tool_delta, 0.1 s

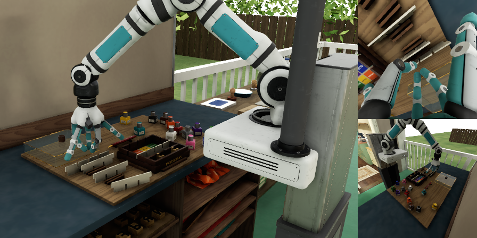R -284 476 1079, 1 100 0, -79 0 61, 13, tips 0 -15 146, 111 -36 131, 9 12 147, -9 12 147, -112 -37 129. Base. Camera 560, 1 32 95, 100 -4 0

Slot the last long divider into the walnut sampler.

R506504507500500500499t500500500i503499497m500501500r500500499l500500500 B500500500
